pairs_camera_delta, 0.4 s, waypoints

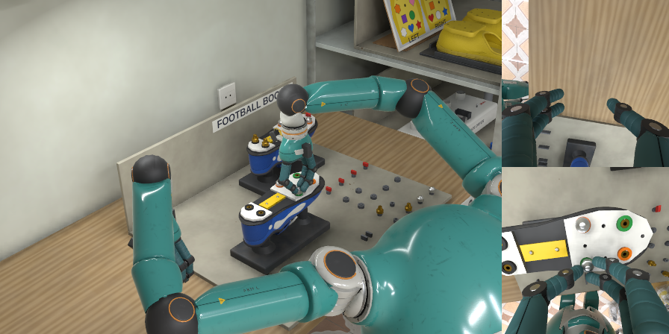R 113 48 1702, 8 84 53, 73 -41 54, 7, tips 0 -11 143, 12 18 147, -12 7 143. L -172 214 1441, 6 86 51, -81 -25 52, 62, tips 0 40 145, 12 -39 146, -12 -39 147. Base. Camera 1076, -5 -86 -50

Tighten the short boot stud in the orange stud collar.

R: position x=+0 y=+1 z=+2 rotation rx=-0.1 ry=-0.5 rz=-0.3 grip=+21 thumb thumb_x=+0 thumb_y=-12 thumb_z=+3 index index_x=+0 index_y=+4 index_z=+0 middle middle_x=+0 middle_y=+15 middle_z=+4 | L: position x=+0 y=+0 z=+0 grip=+1 thumb thumb_x=+0 thumb_y=+0 thumb_z=+0 index index_x=+0 index_y=+0 index_z=+0 middle middle_x=+0 middle_y=+0 middle_z=+0 | base forward=+0 left=+0 turn_left=+0.0
